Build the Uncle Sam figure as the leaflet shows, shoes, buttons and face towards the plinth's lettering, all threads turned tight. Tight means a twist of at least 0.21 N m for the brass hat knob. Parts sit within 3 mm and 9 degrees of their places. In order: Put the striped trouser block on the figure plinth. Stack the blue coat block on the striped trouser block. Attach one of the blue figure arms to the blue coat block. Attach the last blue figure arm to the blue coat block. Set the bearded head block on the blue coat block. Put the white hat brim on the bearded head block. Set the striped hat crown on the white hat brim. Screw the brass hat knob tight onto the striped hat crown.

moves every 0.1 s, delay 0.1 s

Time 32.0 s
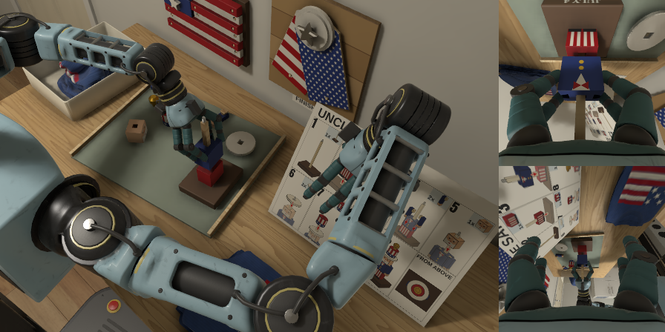C552 R538654365470593523440500420112t519434631i519566631m481566631r481434631e513628293 L474692413544585470554501584049t519532630i519466631m481467631r481532631e375642446

hold
L499503500
hold
hold
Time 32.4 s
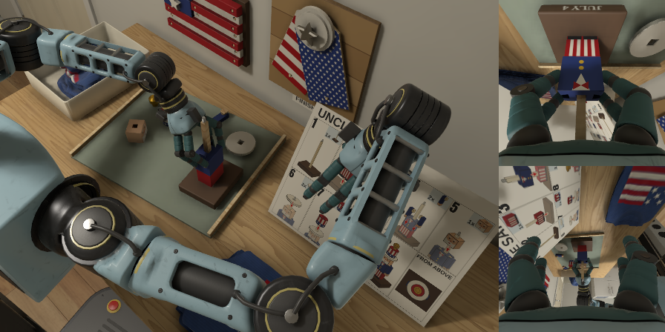C552 R538654365470593523440500420112t519434631i519566631m481566631r481434631e513628293 L474696413544585471554501584049t519532630i519466631m481467631r481532631e375644445

hold
Lt500487498i500522495m500522495r500479495
Lt500501500i500501500m500501500r500501500
Lt500502500i500498500m500498500r500502500
Lt500504500i500496500m500496500r500504500
Lt500509500i500491500m500491500r500509500
Lt500510500i500490500m500490500r500510500
Lt500507501i500495500m500494500r500507500
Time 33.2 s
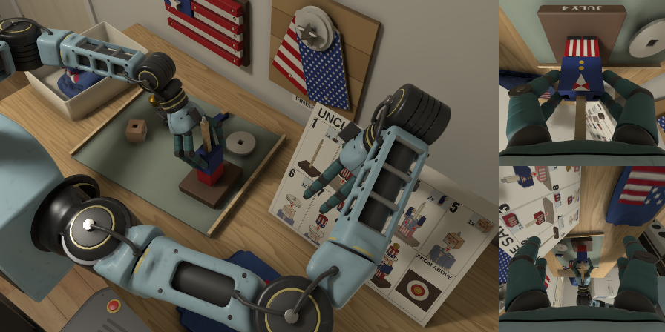C552 R538654365470593523440500420112t519434631i519566631m481566631r481434631e513628293 L474696413544585471554501584059t519537630i519462631m481462631r481537631e375644445

Lt500502501m500498500r500503500
Lm500501500
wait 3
L497497500
L495493502
